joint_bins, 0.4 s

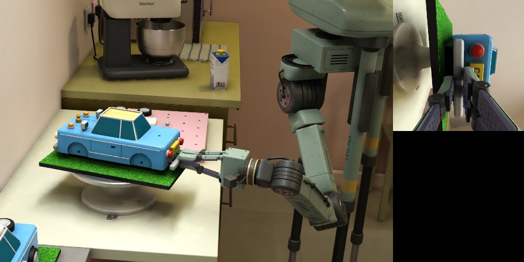R joints -94 40 42 106 -111 -74 137, 661 294 989, 83 -56 1, -1 0 100, 12. Torso joints 612. Base. Camera 1088 1668 1662, -29 -88 -38, -96 29 5

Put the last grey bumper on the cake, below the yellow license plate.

133 127 129 129 133 133 126 0 128 128 128 128
